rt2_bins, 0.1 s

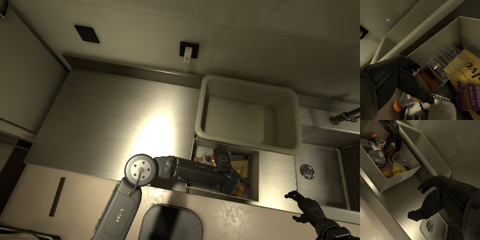R 356 -398 972, 0 0 -100, 96 27 0, 58, tips 13 4 104, 20 74 105, 5 74 105, -9 34 55, -18 32 50. L 496 -147 879, 1 -8 -100, -100 -8 0, 78, tips 13 6 104, 17 -85 105, 3 -84 105, -11 -85 102, -23 -84 88. Base. Camera 333 52 1666, 38 2 -92, 17 -98 5

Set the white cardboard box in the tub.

0 128 128 128 128 128 128 70 128 128 128 128 128 128 128 128 128 128 128 128 128 128 128 128 128 148 128 128 128 7 128 128 128 128 128 128 128 128 128 128 128 128 128 128 128 128 128 128
